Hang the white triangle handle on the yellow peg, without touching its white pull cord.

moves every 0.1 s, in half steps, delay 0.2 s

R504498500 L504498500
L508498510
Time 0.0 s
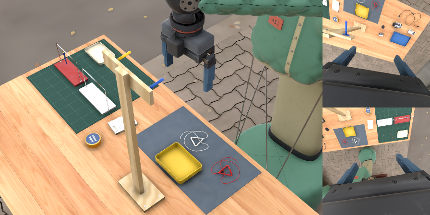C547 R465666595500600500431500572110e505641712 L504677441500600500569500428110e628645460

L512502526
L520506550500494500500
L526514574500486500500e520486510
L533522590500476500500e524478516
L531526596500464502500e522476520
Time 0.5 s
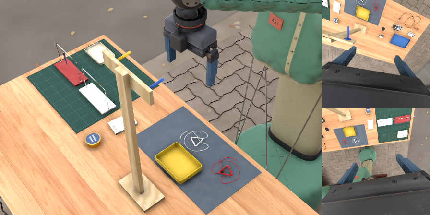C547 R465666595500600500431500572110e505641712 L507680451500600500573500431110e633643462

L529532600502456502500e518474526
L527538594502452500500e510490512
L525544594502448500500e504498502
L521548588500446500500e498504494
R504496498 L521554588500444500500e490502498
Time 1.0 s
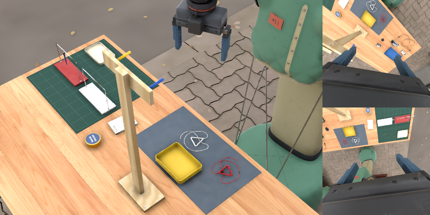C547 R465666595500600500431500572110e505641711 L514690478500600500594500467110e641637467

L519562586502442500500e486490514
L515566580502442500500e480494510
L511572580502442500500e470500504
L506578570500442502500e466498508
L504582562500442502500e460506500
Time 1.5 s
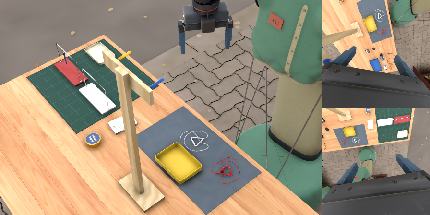C547 R465666595500600500431500572110e505641711 L518708501500600500598500521110e640635469

L504590558502442500500
L502592552502444500500
L500592548500444502500
L498592544500446502500e436506510
L498596538500448500500e430514508
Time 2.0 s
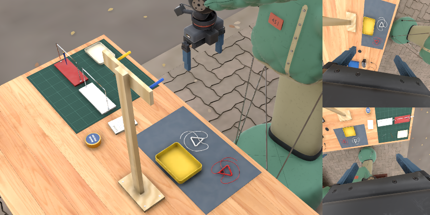C547 R465666594500600500431500572110e505641711 L518733516500600500573500568110e629632475

L496600532500450500500e426504526
L496602528500450502500e420496541
L496600526500450502460e418496547
L498602522500452502460e412504549
L496602520500454502460e408510551
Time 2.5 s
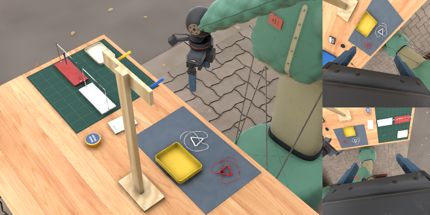C547 R465666595500600500431500572110e505641711 L516761525500600500532500595110e610632484

L496598516500456502460e406516551
L498606514500456500480e398524555
L498604510500458500500e398530557
L496602510500460502500e398536557
L496602508500464502500e400546553
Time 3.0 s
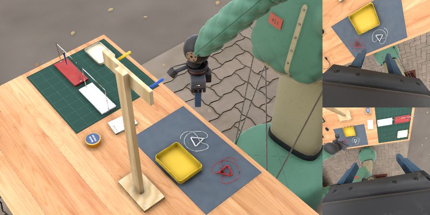C547 R465666595500600500431500572110e505641711 L515791529501600500490500599056e586635500

L498604506500470502500e404562531
L500604506500480500500e414578495
L500602504500490500500e424588474
L500602502e434598454
L502594502e448602440
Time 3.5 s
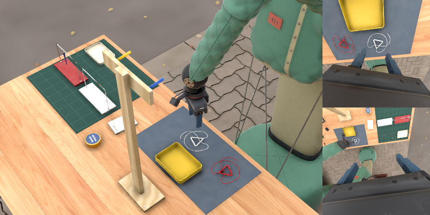C547 R465666595500600500431500572110e505640711 L513820531501600500466500594056e563652506

L502580502e460594442
L502564502e470580452
L502546502e480566460
L502530502e488548470
L502516500e494536472
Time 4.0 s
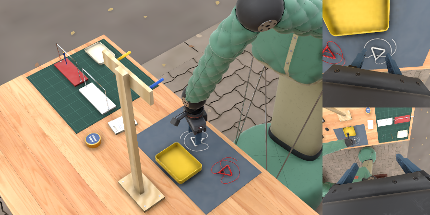C547 R465666595500600500431500572110e506641711 L513841531501600500466500594056e553672494

L502506500e500530470
Le504522474
hold
hold
hold
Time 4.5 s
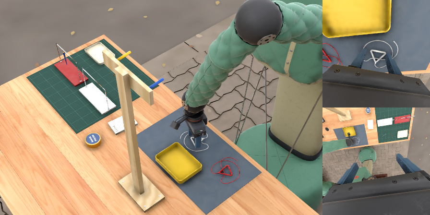C547 R465666595500600500431500572110e506641711 L513844531500600500466500594056e553676490

hold
hold
L504498500
L506496500
hold
hold
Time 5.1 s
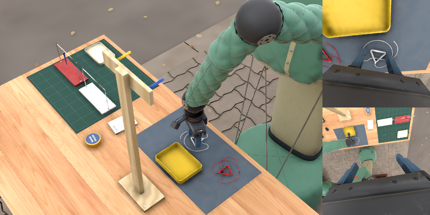C547 R465666595500600500431500572110e506641711 L513844531500600500466500594056e553676490

hold
L502500502e498518484
L502502504500498502500e500524478
L502504506e500528476
L502506508e500530476
L500504506e500532474
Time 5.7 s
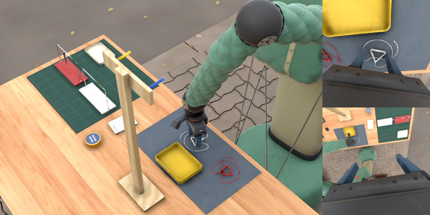C547 R465666595500600500431500572110e505641711 L513844532500600500466500594056e554678488

L502506504500498502500e502532470
L502508500e502534470
L502508500500500500500e504536470
L502508500e504536470
L504508500e504536470
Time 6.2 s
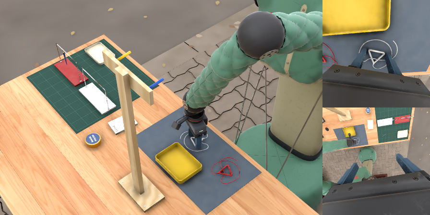C547 R465666595500600500431500572110e505641711 L513847533499600500465500594056e555684481

L502508502e504536470
L504508502e504538472
L504498500e494502506
hold
hold
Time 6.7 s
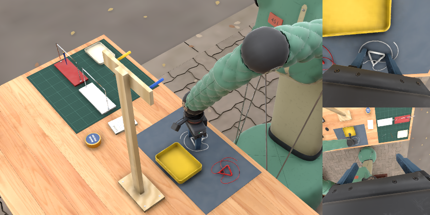C547 R465666595500600500431500572110e505641711 L513848533499600500465500594056e556688477

hold
hold
hold
L502498500500500500497
hold
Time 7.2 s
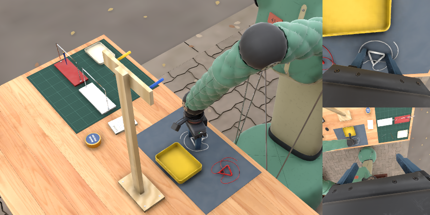C547 R465666595500600500431500572110e505641711 L513848533499600500465500594056e555687478

hold
L504498500500500502497
hold
L504498500500500500497
hold
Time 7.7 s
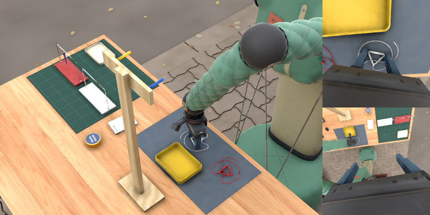C547 R465666595500600500431500572110e505641711 L513848533499600500465500594050e555687478

hold
hold
hold
L502480500498500502490e514512476
L500460500498500506490e532510456
L498442498496500516490e546500448
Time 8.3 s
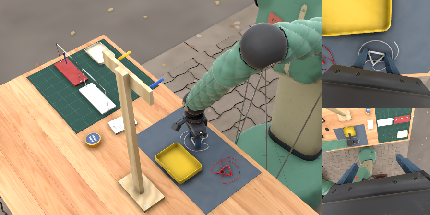C547 R465666595500600500431500572110e505641711 L513848533499600500465500594048e557687477

L496428498490500526500e554498444
L494420498486500532500e562508434
L492420496486500534500e560518436
L490420496486498536500e548506456
L488426496486498536500e532490480
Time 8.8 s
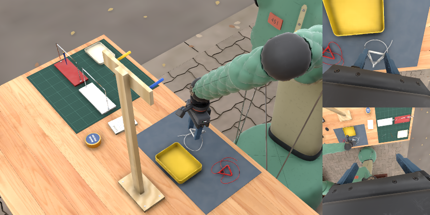C547 R465666595500600500431500572110e505641711 L511830532479597492465500594048e572687460

L488428496486498536500e524484490
L492428496486496536500e520486492
L490412494486494534500e522472498
L490400492486494530500e526460506
L488386492486492528500e532444510
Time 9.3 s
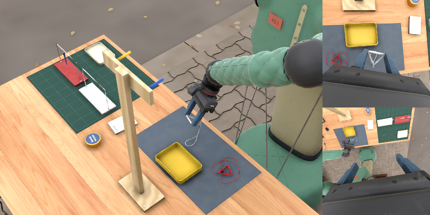C547 R465666595500600500431500572110e505641711 L508810531449584480463500593048e581681457

L488386492488492528500e532442516
L486384490488492526500e532442520
L486388488486492526500e530446520
L482382486484490528500e528444524
L478382484484490528500e528448524
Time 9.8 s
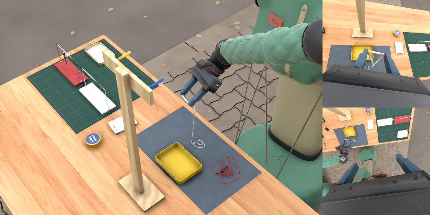C547 R465666595500600500431500572110e505641711 L504780528432565467456500590048e591664461

L478386484484490526500e526452524
L476384482484490528500e524456526
L472386480484490528500e518458528
L470388478482490528500e514462528
L466392476480490530500e506468530
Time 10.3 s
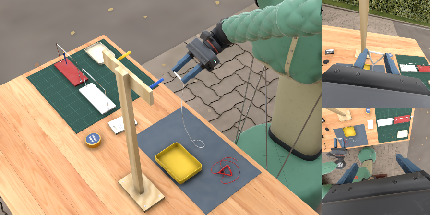C547 R465666595500600500431500572110e505641711 L497748524422540452448500585048e600650469

L462394472478490530500e500472530
L460402470480490526500e496478526
L460416470484492522500e494486520
L462434472490496516500e494492512
L468450476494498508500e496498506
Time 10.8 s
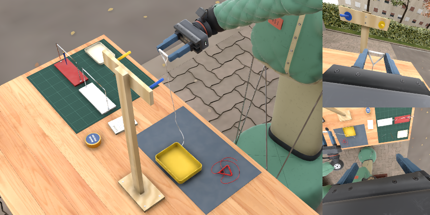C547 R465666595500600500431500572110e505641711 L486721517420510441440500580048e602642476

L478466482e496502500
L488480490e494506498
L494488494e492506498
hold
hold
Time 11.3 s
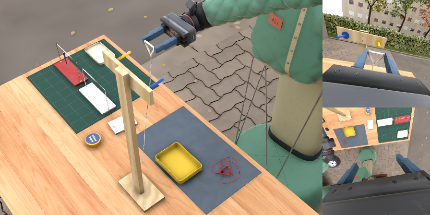C547 R465666595500600500431500572110e505641711 L478711512421504439439500579048e603640477

hold
hold
hold
hold
hold
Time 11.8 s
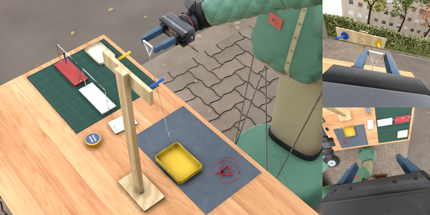C547 R465666595500600500431500572110e505641711 L478711512421504439439500579048e603640477

hold
hold
hold
hold
L490492496
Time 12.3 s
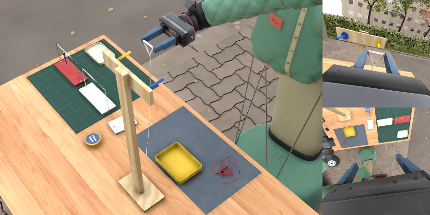C547 R465666595500600500431500572110e505641711 L478711512421504439439500579048e603640477

L476486492
L466486486500498502500e476510504
L462488482e474510504
L466490480e476514498
L474494480e480514494
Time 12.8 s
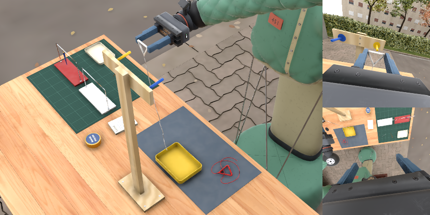C547 R465666595500600500431500572110e505641711 L472709510421503439438500579048e600641478

L480498480e482516494
L482498480e482516494
L482502482
L482506482
L482508482
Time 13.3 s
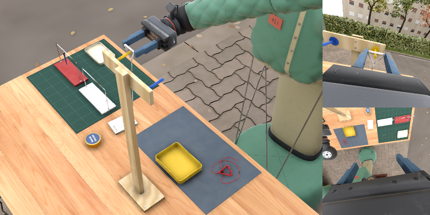C547 R465666595500600500431500572110e505641711 L464709504421503438438500579048e598644476

L482506484
L488506488e480512502
L496502492e484508504
L500498498e486508500
Le486510498
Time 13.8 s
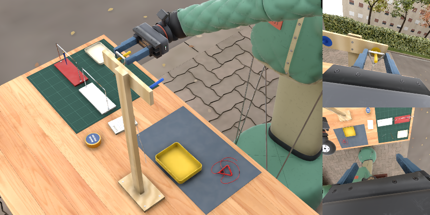C547 R465666595500600500431500572110e505641711 L458712500421503439438500579048e595646475

hold
hold
hold
L504498500500500500538
hold
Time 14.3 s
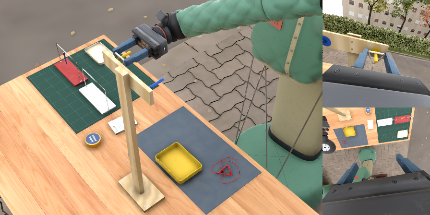C547 R465666595500600500431500572110e505641711 L458712500421503439438500579048e595647475

hold
hold
L506496502500500500524
L516496510
L528496520
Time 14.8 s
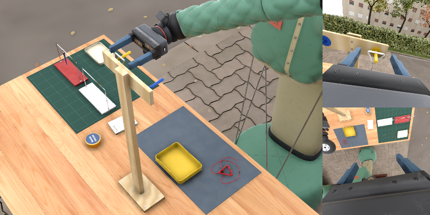C547 R465666595500600500431500572110e505641711 L458712500421503439438500579096e595647475

L548494534e504490510
L564494548e508482516
L578492562e510480518
L582494563e510480518
L572494554e508484516
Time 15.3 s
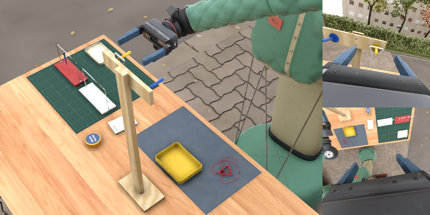C547 R465666595500600500431500572110e505641711 L470711509421503439439500579110e599642478

L558496542e502488514
L540498528e498494510
L526498518
L512496508
hold
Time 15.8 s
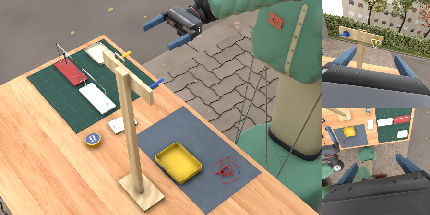C547 R465666595500600500431500572110e505641711 L485711521421503439439500579110e603637481

hold
hold
hold
L504498500
hold
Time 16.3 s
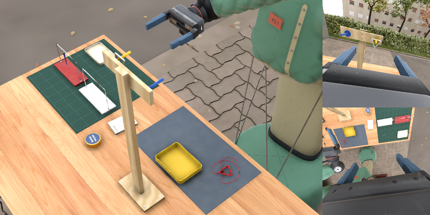C547 R465666595500600500431500572110e505641711 L485711521421503439438500579110e603637481

hold
hold
hold
hold
hold
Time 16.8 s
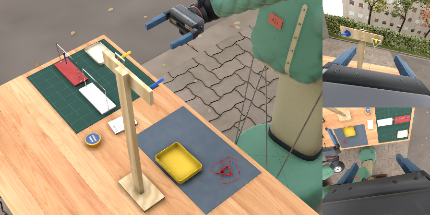C547 R465666595500600500431500572110e505641711 L485711521421503439438500579110e603637481

hold
hold
hold
hold
hold
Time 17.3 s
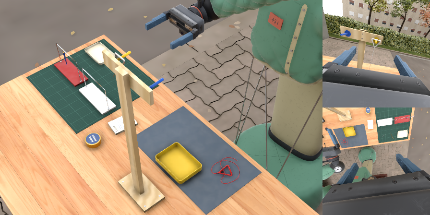C547 R465666595500600500431500572110e505641711 L485711521421503439438500579110e603637481

hold
hold
hold
hold
hold
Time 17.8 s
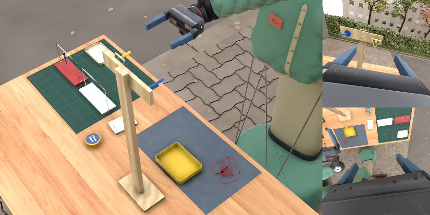C547 R465666595500600500431500572110e505641711 L485711521421503439438500579110e603637481

done
